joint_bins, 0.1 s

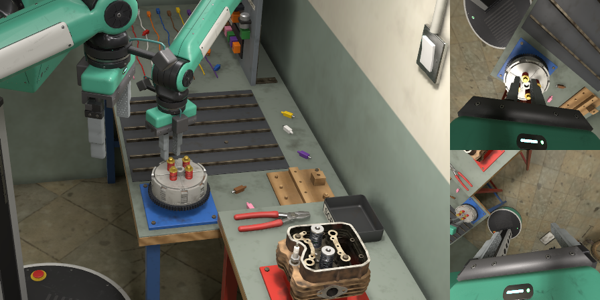R joints 155 82 -131 124 -70 105 -138, 393 -424 503, 0 0 -100, 0 -100 0, 110. L joints 89 19 -124 123 -111 62 -111, 366 50 142, -1 -1 -100, 65 76 -1, 23. Torso joints 770. Base. Camera 728 -1354 1138, -14 82 -56, 98 20 5

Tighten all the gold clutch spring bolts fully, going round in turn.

128 128 128 128 128 128 128 255 123 132 134 128 127 133 166 53 128 128 128 128
